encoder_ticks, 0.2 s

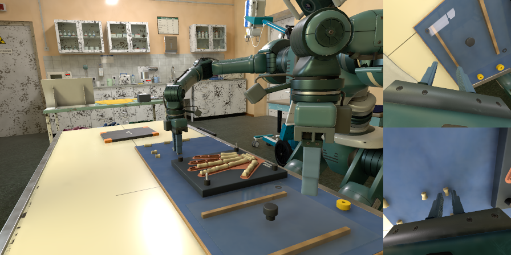R joints 89 41 -106 88 89 -73 46, 505 -219 760, 0 0 -100, -3 100 0, 20. L joints 95 63 -95 89 -88 89 -21, 488 384 869, 0 0 -100, -72 -69 0, 46. Torso joints 291. Base. Camera 783 657 1034, -35 -91 -21, -93 37 -4
3055,2515,845,3055,3063,1215,2569,20,3129,2765,967,3057,1051,3063,1815,46,291,0,0,2048

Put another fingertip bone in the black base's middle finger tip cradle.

3050,2514,844,3051,3060,1219,2565,18,3129,2765,967,3057,1051,3063,1815,46,291,0,0,2048
